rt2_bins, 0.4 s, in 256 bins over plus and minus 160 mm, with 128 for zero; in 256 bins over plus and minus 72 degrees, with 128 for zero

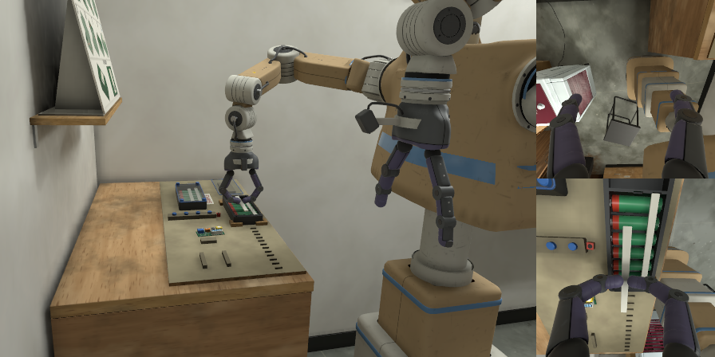R 372 -366 53, -3 1 -100, -100 1 3, 4, tips 0 -11 130, 0 10 131. L 279 253 233, 0 0 -100, 0 -100 0, 126, tips 0 75 146, 0 -74 147. Base. Camera 611 721 413, -27 -93 -25, -96 27 4

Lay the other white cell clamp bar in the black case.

0 119 101 120 128 128 128 255 128 128 128 128 128 128 128 128 128 128 128 128 0 128 128 128 128 128 128 128 128 128
